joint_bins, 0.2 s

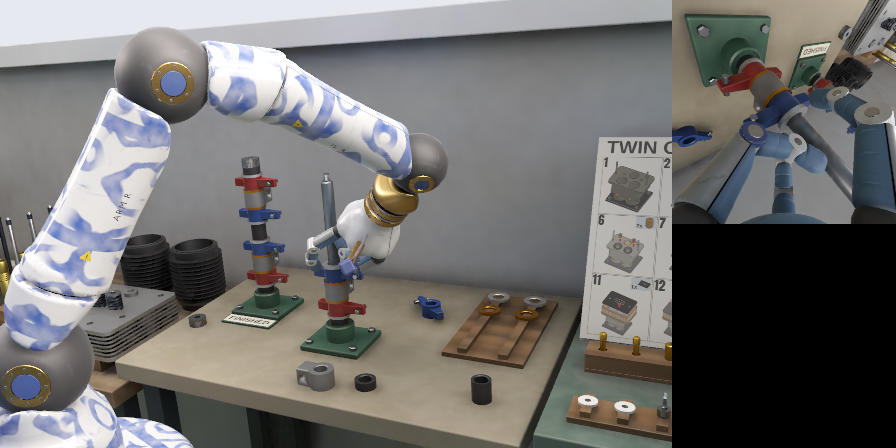R joints 36 26 16 97 37 76 -122, 505 -17 910, 7 70 -71, 5 71 70, 51, tips 0 29 102, 31 18 146, -31 17 147. Torso joints 379. Base. Camera -173 -727 1268, 66 69 -28, 70 -71 -9

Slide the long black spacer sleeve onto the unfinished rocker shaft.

130 127 127 128 129 129 128 91 128 128 128 128 128 128 128 128 128 128 128 128 128
